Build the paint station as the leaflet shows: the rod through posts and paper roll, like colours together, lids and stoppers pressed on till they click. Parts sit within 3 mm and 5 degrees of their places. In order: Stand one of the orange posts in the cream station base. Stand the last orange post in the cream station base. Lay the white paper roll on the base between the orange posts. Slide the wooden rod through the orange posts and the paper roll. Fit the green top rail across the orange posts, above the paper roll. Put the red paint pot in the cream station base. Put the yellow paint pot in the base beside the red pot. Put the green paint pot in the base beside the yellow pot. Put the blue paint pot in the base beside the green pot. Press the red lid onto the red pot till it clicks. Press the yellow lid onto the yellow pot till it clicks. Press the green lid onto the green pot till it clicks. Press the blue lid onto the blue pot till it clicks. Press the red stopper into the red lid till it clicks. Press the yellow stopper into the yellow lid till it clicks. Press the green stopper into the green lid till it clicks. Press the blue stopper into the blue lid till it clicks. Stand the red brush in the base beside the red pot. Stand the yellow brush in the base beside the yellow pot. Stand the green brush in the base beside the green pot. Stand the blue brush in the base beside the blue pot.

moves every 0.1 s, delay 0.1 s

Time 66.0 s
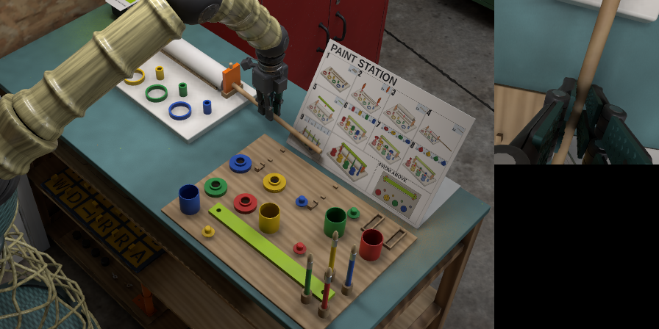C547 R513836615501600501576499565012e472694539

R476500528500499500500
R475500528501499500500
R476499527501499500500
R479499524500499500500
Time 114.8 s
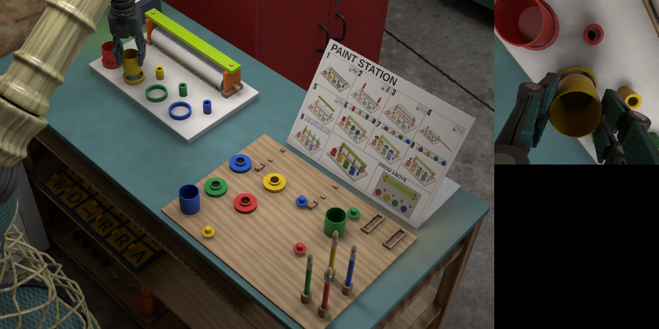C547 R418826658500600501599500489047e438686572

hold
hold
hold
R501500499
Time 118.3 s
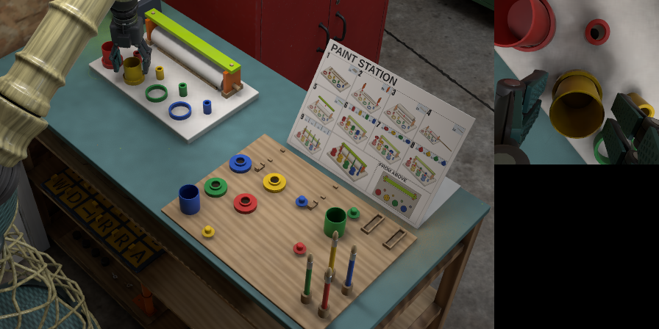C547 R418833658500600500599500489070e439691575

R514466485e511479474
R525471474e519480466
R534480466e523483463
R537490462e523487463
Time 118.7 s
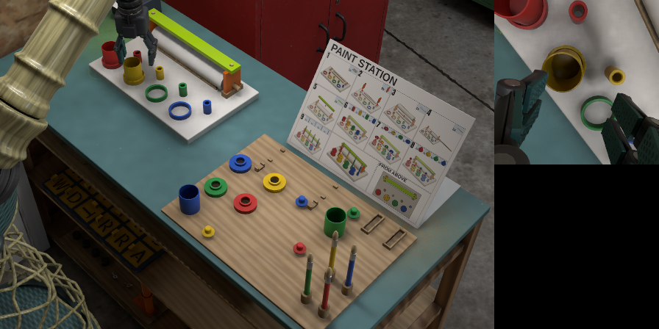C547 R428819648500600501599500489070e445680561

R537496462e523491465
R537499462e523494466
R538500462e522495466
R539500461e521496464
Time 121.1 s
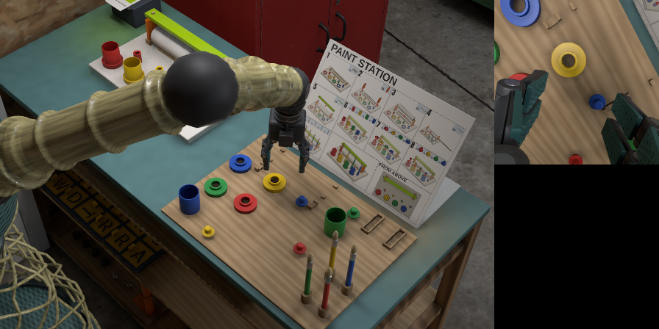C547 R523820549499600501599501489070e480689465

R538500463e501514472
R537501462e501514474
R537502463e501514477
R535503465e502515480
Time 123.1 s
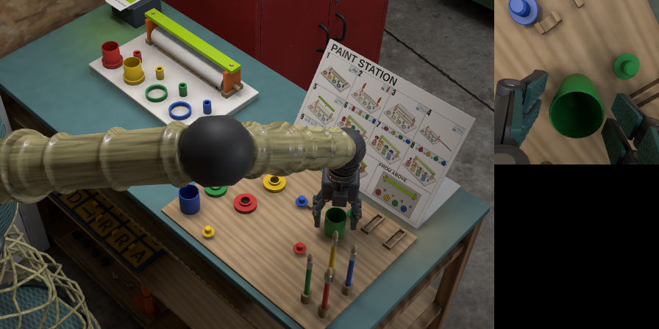C547 R550837522501600500599499489070e485707450

R499499500500500500460
R500499500500500500460
R500499500500500500460
R499499500500500500460
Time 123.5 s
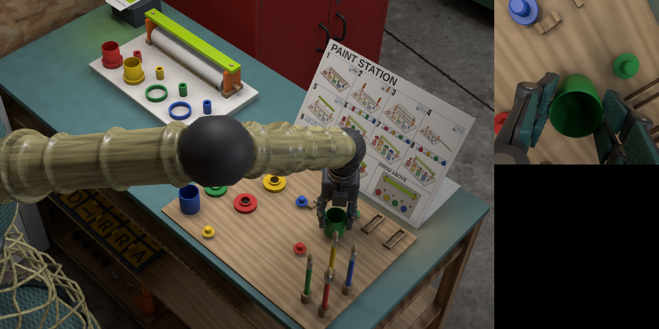C547 R550837522501600500599499489047e485707450

R499500500500500500490
R499500500500500500490
R500500500500500500490
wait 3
R499500500
hold
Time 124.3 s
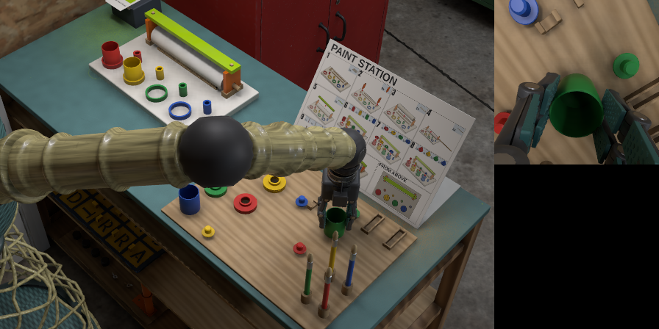C547 R550837522501600501599499489047e485707450

hold
R496485503
R491472509
R480467521e491479502
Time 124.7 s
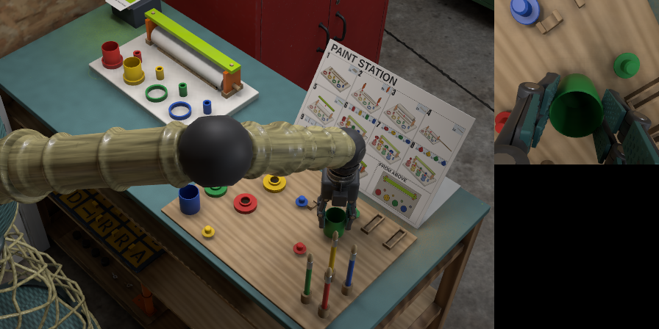C547 R550836522501600501599499489047e485706449

R468473531e492478510
R463482538e494478519
R461490540500500500500e497481525
R460496540e498483528
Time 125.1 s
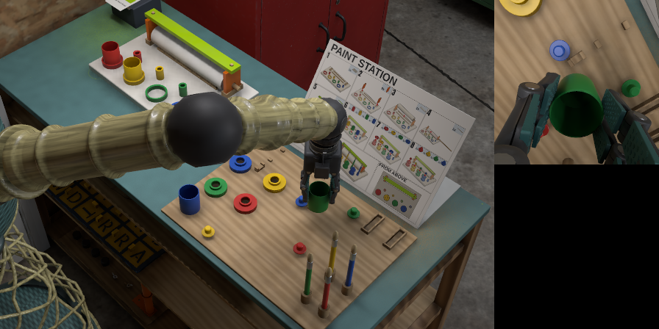C547 R536824536501600500599499489047e481694457

R460498540e498485530
R459499541e498487532
R459498541e497487534
R459499541e497488536
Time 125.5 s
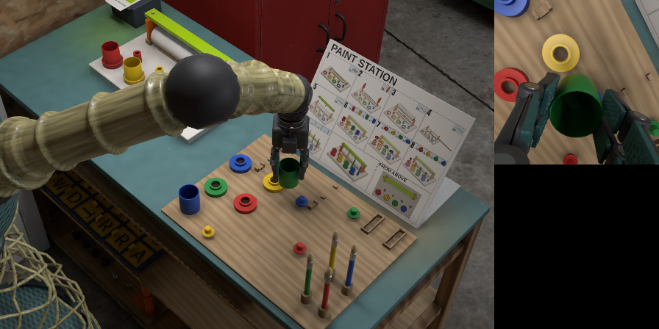C547 R519823553502600500599498489047e480688471

R460499541e496489538
R460499541e495489539
R460499540e494490539
R460498540e492491540
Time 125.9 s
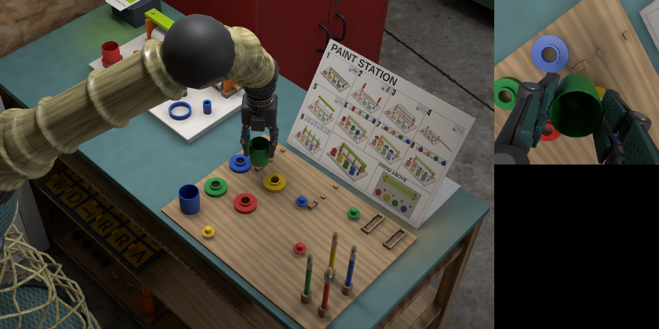C547 R504823569502600500599498489047e478684484

R460499540e491493540
R461499540e490494541
R460499540e489494541
R460499540e487495541
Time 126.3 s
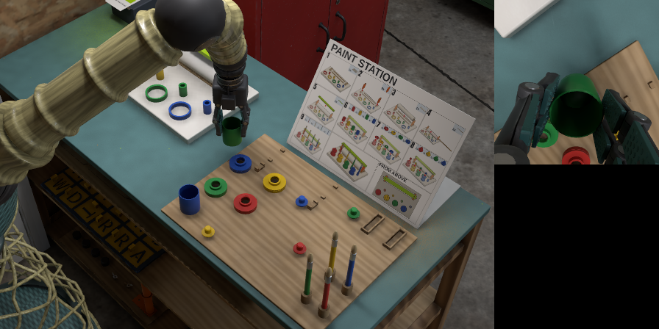C547 R487822586502600500599498489047e474680502

R460499540e486496541
R460498540e485497540
R460498540e484498540
R460499540e483500540
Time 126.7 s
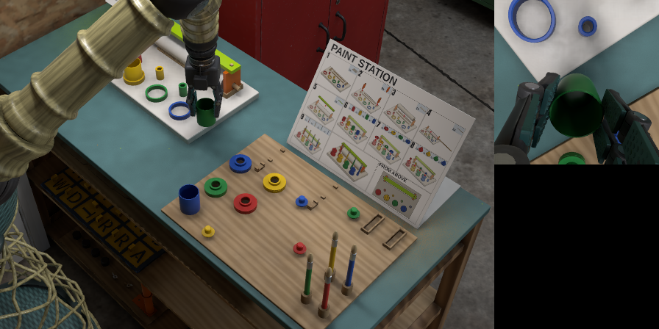C547 R470822604501600501599499489047e468677521

R461499540e482501539
R461499540e480502538
R460499540e480504538
R460500540e479505537
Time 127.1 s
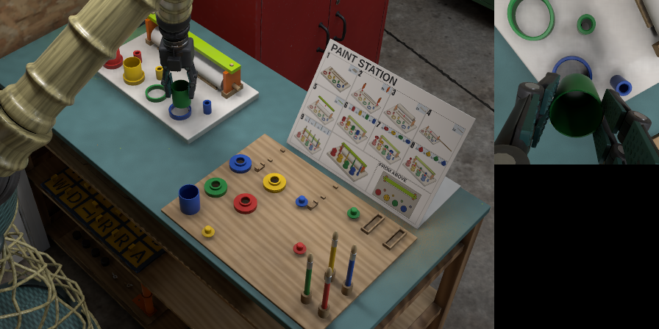C547 R453822621501600500599499489047e460677538

R463502538e480506536
R470508530e484509531
R480513520e490511524
R491511509
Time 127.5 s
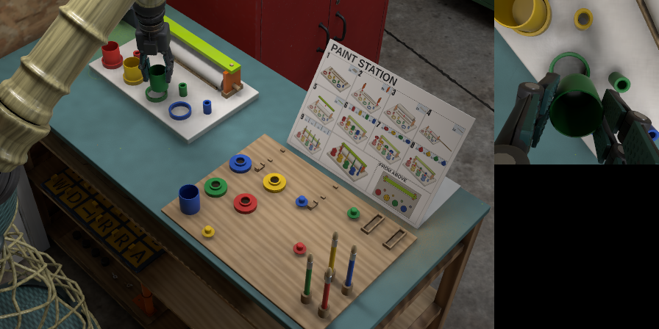C547 R437824638501600500599499489047e450681556

R498504503
hold
hold
hold
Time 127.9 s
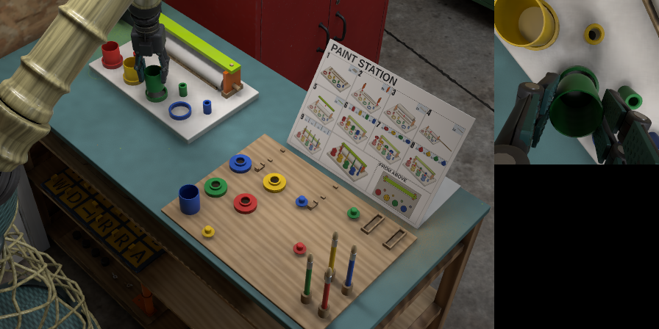C547 R435826640501600501599499489047e450682557

hold
R501499499
R502499499
hold
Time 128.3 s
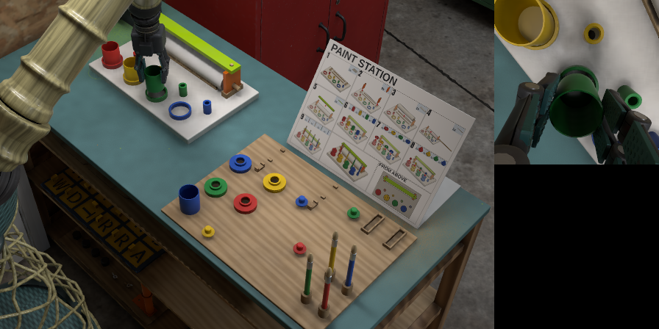C547 R436826640501600501599499489047e450682557

hold
hold
R500506500
R500511500499500500500
R500512500
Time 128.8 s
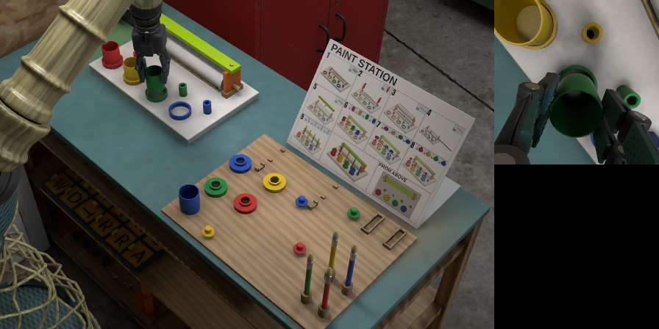C547 R436827639501600501599499489047e450682557

R500509501
R499509500
R499510500
R499507500
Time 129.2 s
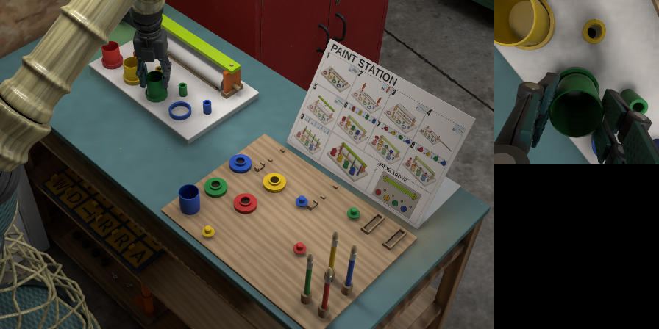C547 R436831640501600500599499489047e450685560

hold
hold
hold
hold
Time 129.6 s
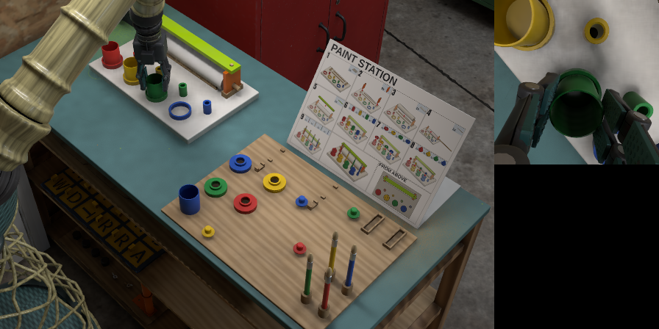C547 R436833640501600500599499489047e450686561

R500501501500500501522
hold
hold
hold
R500499499
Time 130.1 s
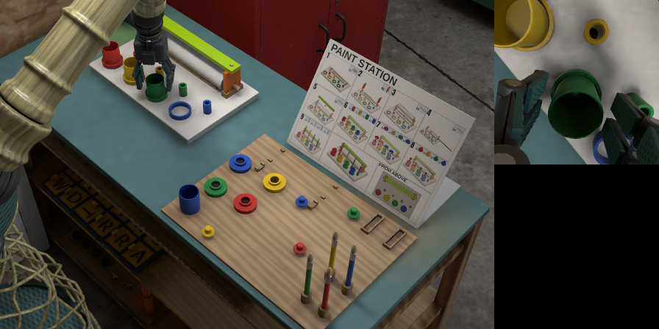C547 R436834640500600500599500489070e451687561

hold
hold
hold
hold
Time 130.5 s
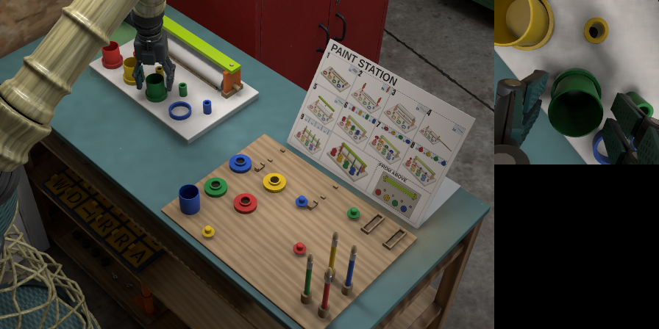C547 R436833640500600500599500489069e451686561

hold
R499500500
hold
R499500501
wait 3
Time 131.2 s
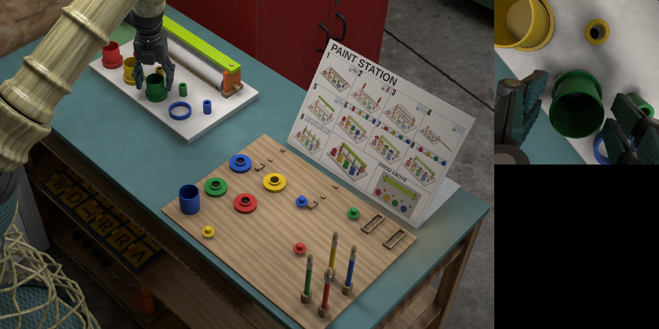C547 R436833640500600500599500489069e451687561

R500486498
R500473495e501484483
R504467482e504478472
R509471467e507476464
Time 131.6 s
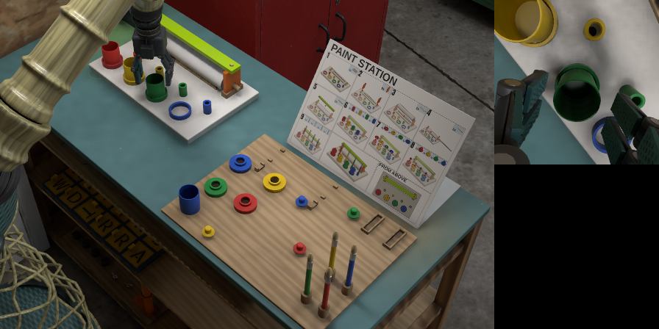C547 R436824636500600500599500489069e451680554

R513480457e509477460
R514489452e510482461
R514496450e509485463
R514499450e508487464
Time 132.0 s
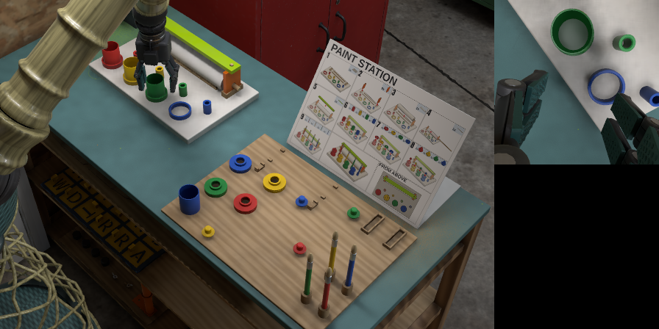C547 R442819617500600501599500489069e455672537

R514500450e508489465
R515501450e508490464
R515501450e507491464
R514502450e505491464
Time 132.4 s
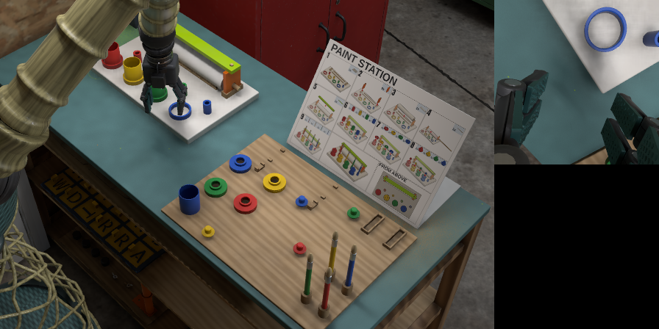C547 R448819595500600501599500490069e458667521

R514501450e504492463
R514501450e504493462
R514501450e504494461
R514501451e503495461
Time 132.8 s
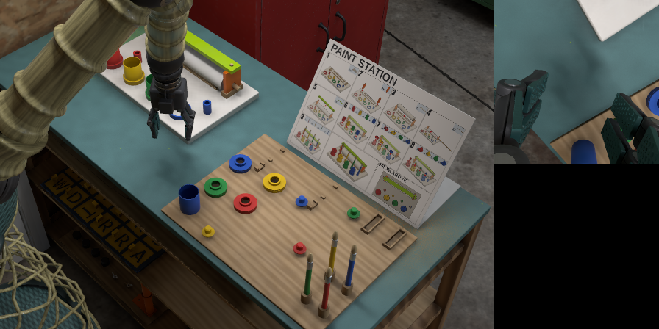C547 R454820576500600501599500489069e459664508

R514501451e501496459
R514501450e500497458
R514502451e500498459
R514504454e500499463
